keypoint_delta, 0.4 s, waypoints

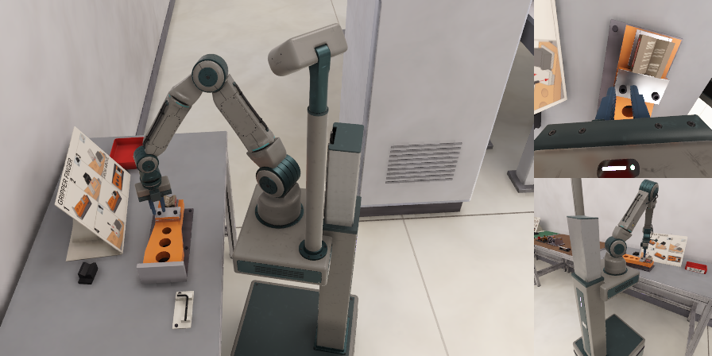R -420 1248 1276, 0 100 0, 94 0 35, 22. Base. Camera 1356, -2 66 75, 100 4 0

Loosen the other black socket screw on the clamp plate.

R500510499505499540495499462 B500500500
